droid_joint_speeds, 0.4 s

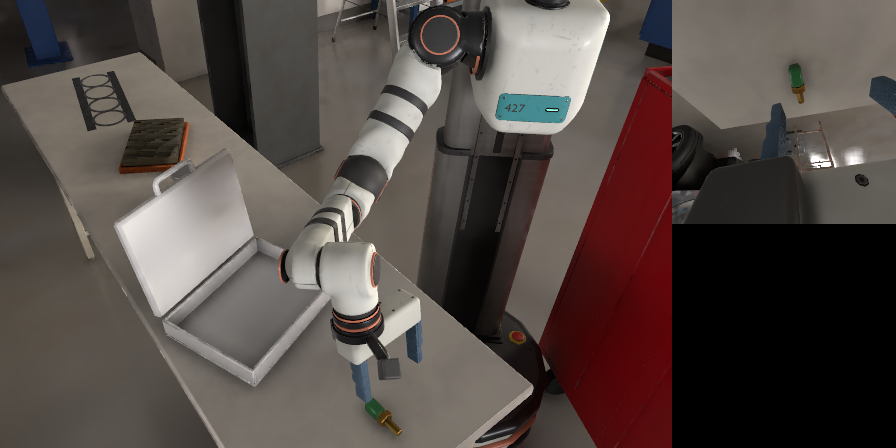R joints 34 25 69 -149 95 -55, 527 -244 824, 18 14 -97, -73 68 -4, 96. Torso joints 741. Camera 974 -243 1505, -76 -8 -64, -11 99 0

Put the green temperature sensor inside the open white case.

[-0.01, -0.05, 0.00, -0.07, 0.00, 0.05, 0.00, 0.000]
